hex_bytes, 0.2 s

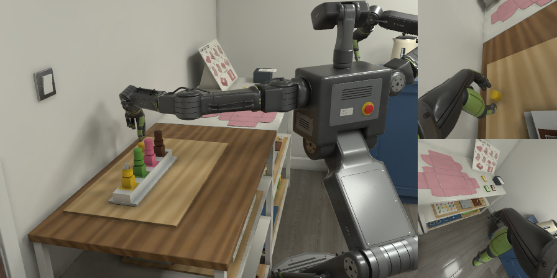R 612 394 1927, 0 100 0, -34 0 94, 96, tips 15 -12 123, 21 106 124, 4 106 125, -13 107 122, -28 104 102. L -293 623 1651, 1 100 0, 10 0 -100, 41, tips 15 -19 124, 24 -74 125, 6 -75 125, -10 -40 66, -21 -39 59. Base. Camera 707, -1 36 93, 100 3 0

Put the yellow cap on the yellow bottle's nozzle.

8008088038008008000008008008008008008008008008008008008008008008007FA7598767FE7FB7EB93D800800800800800800800800800800800800800800800800800800
